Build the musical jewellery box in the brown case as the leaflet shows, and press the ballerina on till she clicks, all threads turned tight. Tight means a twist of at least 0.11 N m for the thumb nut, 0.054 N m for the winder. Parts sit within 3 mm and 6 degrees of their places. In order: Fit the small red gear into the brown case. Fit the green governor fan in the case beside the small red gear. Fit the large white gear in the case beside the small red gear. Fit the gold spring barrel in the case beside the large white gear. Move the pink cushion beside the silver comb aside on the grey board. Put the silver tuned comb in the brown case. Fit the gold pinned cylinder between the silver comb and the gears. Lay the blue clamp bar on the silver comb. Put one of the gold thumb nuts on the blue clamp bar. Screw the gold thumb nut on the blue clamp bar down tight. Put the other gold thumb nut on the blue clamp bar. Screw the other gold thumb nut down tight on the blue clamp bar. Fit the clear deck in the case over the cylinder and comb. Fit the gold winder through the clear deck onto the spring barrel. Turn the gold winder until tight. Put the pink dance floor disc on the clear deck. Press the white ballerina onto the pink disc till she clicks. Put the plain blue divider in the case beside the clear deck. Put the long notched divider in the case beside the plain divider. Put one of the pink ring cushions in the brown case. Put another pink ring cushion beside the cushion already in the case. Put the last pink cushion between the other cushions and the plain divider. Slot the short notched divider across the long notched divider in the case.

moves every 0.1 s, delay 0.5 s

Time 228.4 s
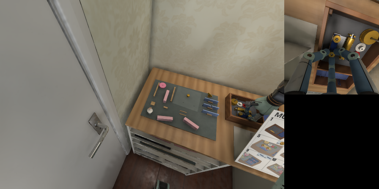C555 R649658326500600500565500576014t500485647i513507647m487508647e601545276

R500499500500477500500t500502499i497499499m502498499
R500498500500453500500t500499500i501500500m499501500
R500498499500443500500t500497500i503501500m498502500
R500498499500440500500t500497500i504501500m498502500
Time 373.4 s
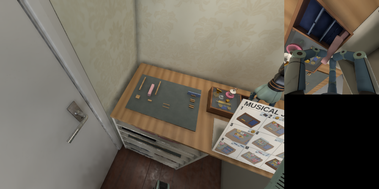C555 R646645330495599488472487405012t500478634i509507630m494507630e599546278

R500503502500500505500
R501506503499500509500
R503508502499500509500
R502507501500500507500
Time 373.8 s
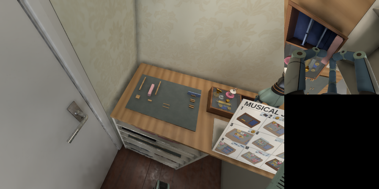C555 R649648329496599488466487407012t500478634i509507630m494507630e600547278

R501506500
R502504499
R502503500499500499500
R501502500499500497500
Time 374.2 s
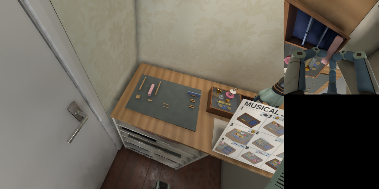C555 R649650329486598487467483407012t500478634i509507630m494507630e604553279

R499502501499500496500
R498502501498499495500
hold
hold
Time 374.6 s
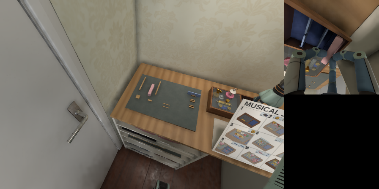C555 R649652329483598487468482407012t500478634i509507629m494507630e605556280

hold
R500503500500502497500
R499506501500503494500
R499508500500502495500
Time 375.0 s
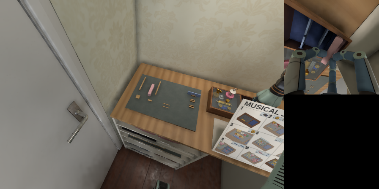C555 R649653330489598484467482407012t500478634i509507629m494507630e604555280

R499508500
R500508500
R500508500
R500507499
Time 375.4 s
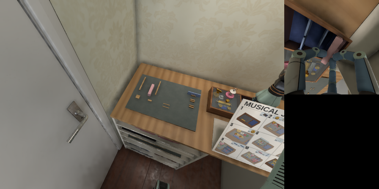C555 R649654330493599484464483408012t500478634i509507629m494507630e602554281

R500506499
R500503501
R501501502
R500501500
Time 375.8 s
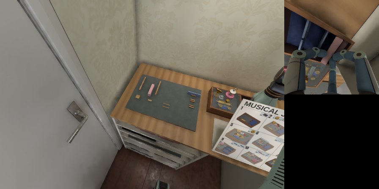C555 R649657330495599485464484408012t500478634i509507629m494507630e602554281

hold
R500501500
R501502501
hold
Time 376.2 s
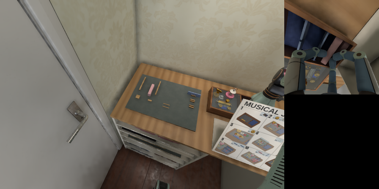C555 R649659330495599485464484408012t500478634i509507629m494507630e603556282

R500503500
hold
hold
R500500500500500500500
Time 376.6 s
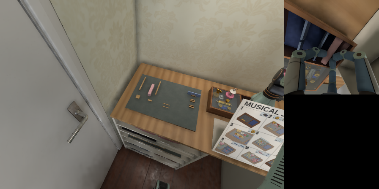C555 R649659330495599485464484408012t500478634i509507630m494507630e603556282

hold
hold
hold
Ri498496498
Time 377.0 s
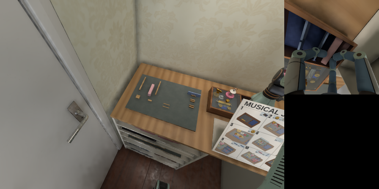C555 R649659330495599485464484408013t500479633i509507630m494507630e603556282

Rt500505497i501498500m499497499
Rt500501498i507501501m492501501
Rt500498500i511504503m487504503
Ri512504503m486505503
Rt500497500i508504502m490504502
Ri503502501m496502501
hold
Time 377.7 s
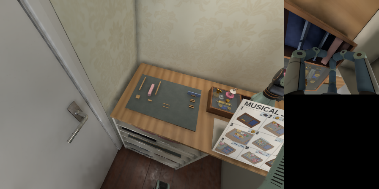C555 R649659330495599485464484408013t500479633i509507630m494507630e603556282

hold
hold
hold
R500499501
